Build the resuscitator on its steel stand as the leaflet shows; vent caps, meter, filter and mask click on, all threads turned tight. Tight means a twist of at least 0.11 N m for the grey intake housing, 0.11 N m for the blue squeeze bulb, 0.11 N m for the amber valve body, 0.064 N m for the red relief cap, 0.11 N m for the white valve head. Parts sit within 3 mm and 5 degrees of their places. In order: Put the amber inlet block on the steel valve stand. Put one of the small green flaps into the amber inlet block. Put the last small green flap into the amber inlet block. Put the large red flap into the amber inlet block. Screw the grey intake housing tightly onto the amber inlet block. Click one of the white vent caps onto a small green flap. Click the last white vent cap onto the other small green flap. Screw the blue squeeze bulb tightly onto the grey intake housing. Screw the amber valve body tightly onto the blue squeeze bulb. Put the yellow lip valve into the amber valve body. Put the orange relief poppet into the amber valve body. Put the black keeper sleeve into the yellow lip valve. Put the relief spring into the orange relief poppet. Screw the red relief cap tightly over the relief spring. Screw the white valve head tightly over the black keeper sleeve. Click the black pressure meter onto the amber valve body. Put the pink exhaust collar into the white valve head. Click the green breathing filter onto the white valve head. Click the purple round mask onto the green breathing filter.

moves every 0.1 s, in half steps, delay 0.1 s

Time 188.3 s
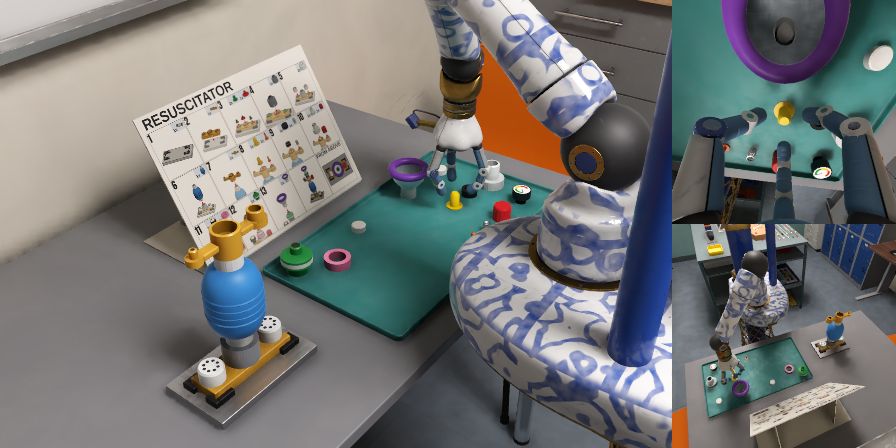C534 R551694576500600500585500553045t500470647i527516646m474515647e534570523

R500522500t500505500i496498500m505497500
R500516500t500505500i496497500m505497500
R500508500t500505500i496497500m505497500
Rt500505500i496497500m505497500
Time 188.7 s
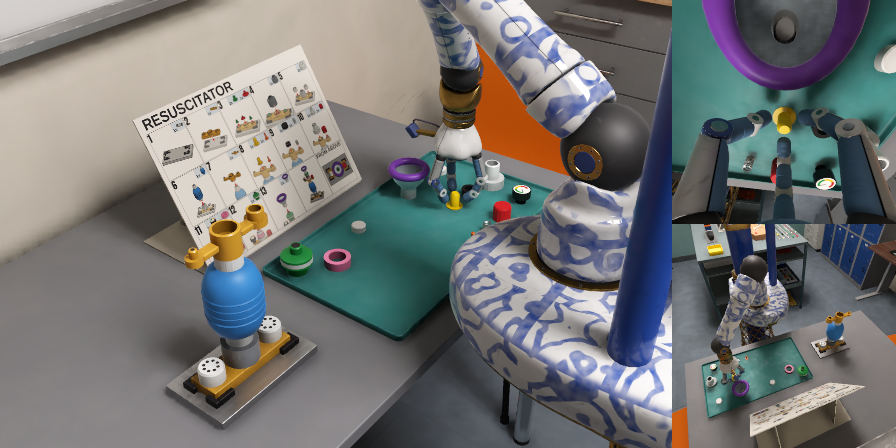C534 R551698576500600500585500553033t500476647i523513646m479512647e534573525

Rt500505500i496498500m505497500
Rt500505500i496498500m505497500
Rt500505500i496498500m505497500
Rt500505500i496498500m505497500
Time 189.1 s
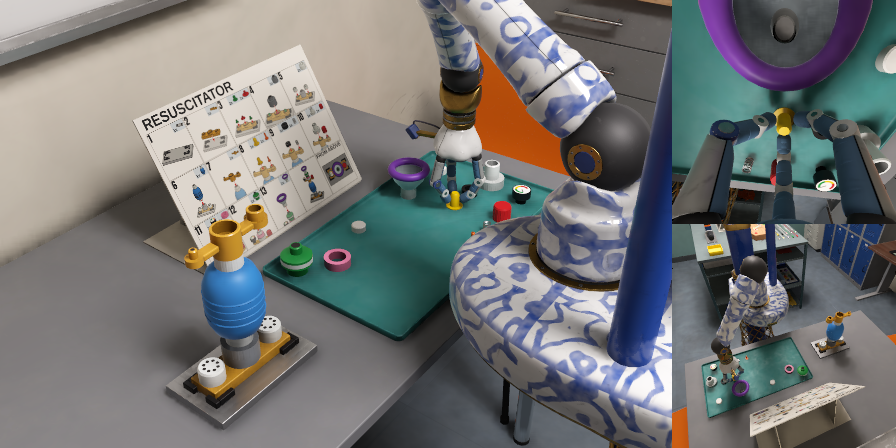C534 R551699576500600500585500553021t500482647i518510647m485509647e534573525

Rt500505500i496498500m505497500
Rt500501500i499500500m502499499
Rt500506497i492495496m509495495
Rt500512493i485491491m516491489
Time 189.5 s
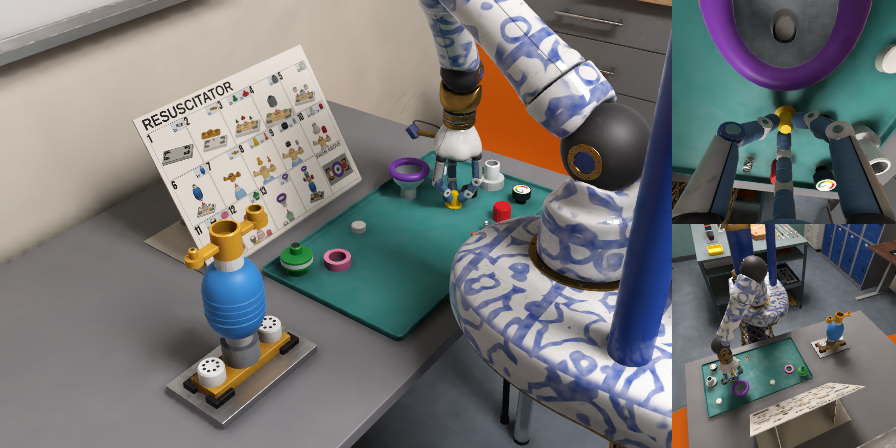C534 R551699576500600500585500553015t500486647i516509647m488507648e534573525

Rt500516491i480488487m521488486
hold
R500498500m519488487
R500492500
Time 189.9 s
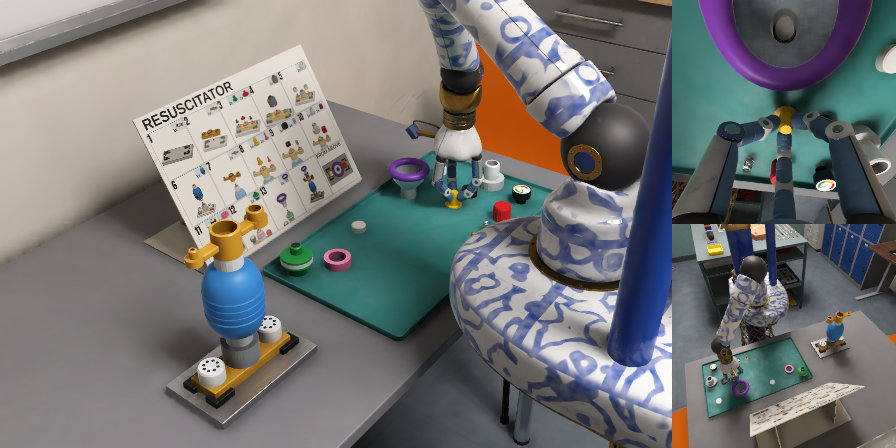C534 R551699576500600500585500553011t500487646i515508646m490506646e534573525

R500482500
R500464500
R498448496
R492430490498498499500
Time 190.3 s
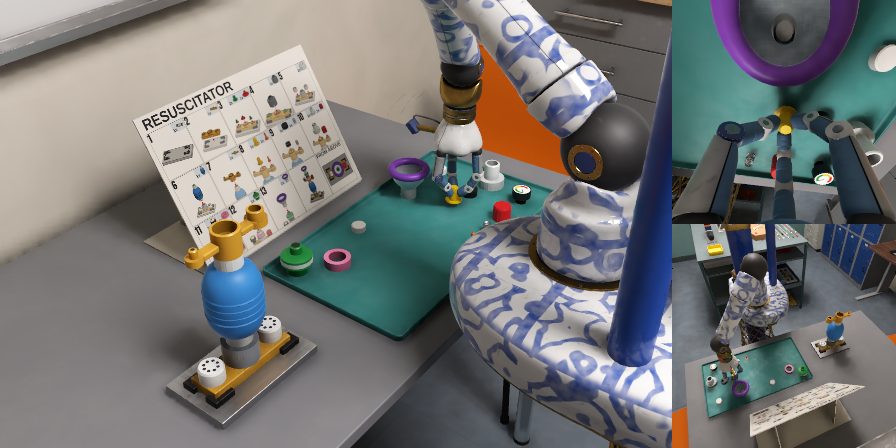C534 R551695576500600500585500553011t500487646i515508646m490506646e534571523

R485418483498496499500
R477408470500494500500e499446432
R469406460500492500500
R458410451498490499500
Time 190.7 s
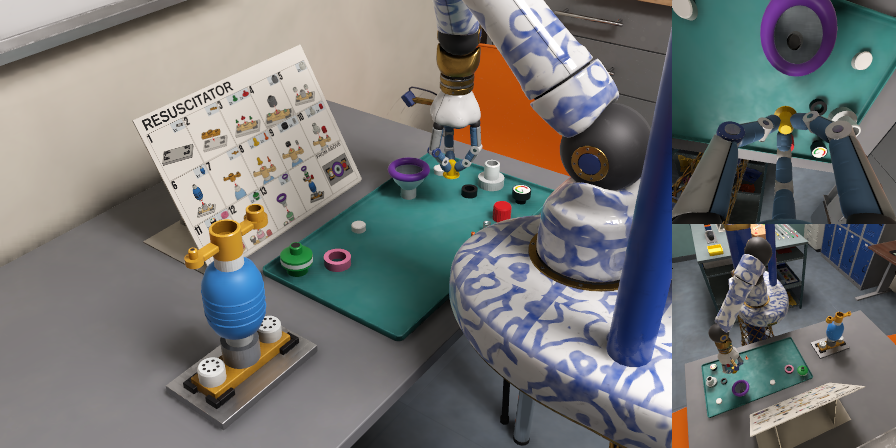C534 R548678572500600500583500555011t500487646i515508646m490506646e535560512

R455418446498490499500
R449422440497488501500
R446428433497488501500
R443436431498490499500
